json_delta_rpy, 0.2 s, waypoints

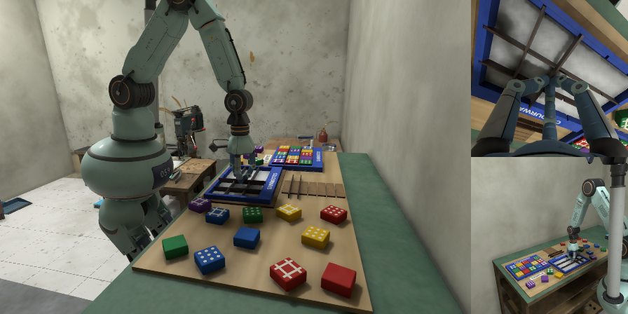R 384 -55 41, 0 -2 -100, 0 100 -2, 0, tips 0 -9 146, 5 4 145, -5 4 145. Base. Camera 597 -852 366, -27 92 -29, 96 26 -5

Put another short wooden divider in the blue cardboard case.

{"arm": {"position": {"x": 0.0, "y": 0.0, "z": -5.0}, "grip": 0.20, "thumb": {"thumb_x": 0.0, "thumb_y": 24.7, "thumb_z": -16.6}, "index": {"index_x": -27.3, "index_y": -17.7, "index_z": -25.3}, "middle": {"middle_x": 27.4, "middle_y": -16.7, "middle_z": -24.5}}, "base": {"forward": -0.1, "left": 0.1, "turn_left": 0.0}}
